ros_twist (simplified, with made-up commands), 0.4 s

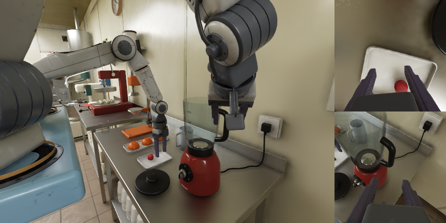R 699 -268 1231, 59 39 -71, 55 -83 0, 44. L 734 121 954, 0 1 -100, -94 -35 0, 52. Camera 360 -484 1357, 55 79 -25, 82 -58 -2

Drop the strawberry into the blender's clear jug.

right_twist: {linear: {x: 0.000, y: 0.000, z: 0.000}, angular: {x: 0.00, y: 0.00, z: 0.00}}
right_gripper: {position: 0.044}
left_twist: {linear: {x: -0.064, y: 0.073, z: -0.003}, angular: {x: 0.00, y: 0.00, z: 0.00}}
left_gripper: {position: 0.048}
